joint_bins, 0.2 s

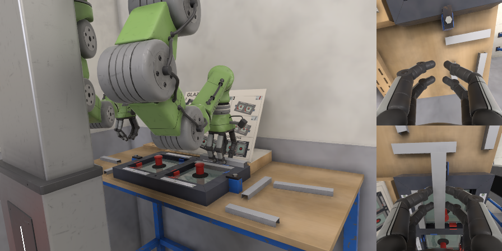R joints -14 -41 76 80 119 151 -47, 383 -114 102, 1 3 -100, -100 0 -1, 19, tips 19 -17 146, 18 18 146, -18 17 146, -18 -17 146. L joints 35 -13 65 66 107 162 61, 412 428 121, 0 0 -100, -98 20 0, 15, tips 18 16 147, 18 -15 147, -18 -16 147, -18 15 146. Torso joints 715. Base. Camera -318 -579 351, 75 64 -16, 64 -76 -7

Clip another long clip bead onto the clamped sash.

97 115 119 152 125 132 156 7 128 128 128 128 128 128 128 128 128 128 128 128 128 128 128 128 128 128 128 31 128 128 128 128 128 128 128 128 128 128 128 128 128 128 128 128
